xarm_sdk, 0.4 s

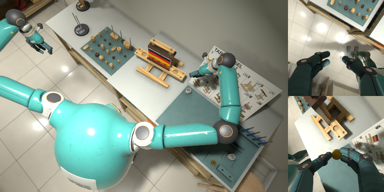R 490 -381 239, 9 38 -92, 61 -75 -25, 19, tips 0 -18 145, 12 18 146, -12 18 146. L 341 441 302, 0 0 -100, 0 -100 0, 30, tips 0 25 146, 12 -23 147, -12 -23 147. Base. Camera -25 -278 1102, 33 13 -93, 32 -95 -2
right.set_servo_cartesian([489.6, -381.2, 238.9, -164.8, -17.3, 34.1])
right.set_gripper_position(130)
right.move_thumb(0.0, -18.5, 145.2)
right.move_index(11.5, 17.7, 146.3)
right.move_middle(-11.5, 18.0, 146.4)
left.set_servo_cartesian([340.8, 440.7, 301.8, -180.0, 0.1, -0.2])
left.set_gripper_position(205)
left.move_thumb(0.0, 24.5, 145.8)
left.move_index(11.5, -23.0, 146.8)
left.move_middle(-11.5, -23.1, 146.8)
base.move(0.0, 0.0, 0.0)

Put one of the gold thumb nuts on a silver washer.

right.set_servo_cartesian([544.5, -299.5, 275.6, -176.1, -11.9, 57.6])
right.set_gripper_position(31)
right.move_thumb(0.0, -13.8, 143.4)
right.move_index(11.5, 14.6, 145.3)
right.move_middle(-11.5, 14.4, 145.3)
left.set_servo_cartesian([340.8, 440.9, 301.7, -180.0, 0.1, -0.2])
left.move_thumb(0.0, 25.1, 146.1)
left.move_index(11.5, -22.8, 147.0)
left.move_middle(-11.5, -22.8, 147.0)
